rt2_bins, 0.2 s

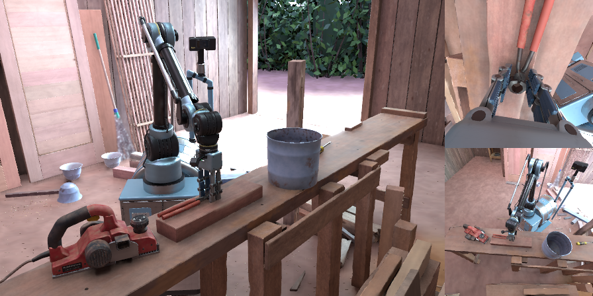R 753 220 71, 0 0 -100, -75 -66 0, 39. Camera 2013 223 645, -95 3 -31, 4 100 -2

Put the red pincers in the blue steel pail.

0 130 125 146 128 128 128 192
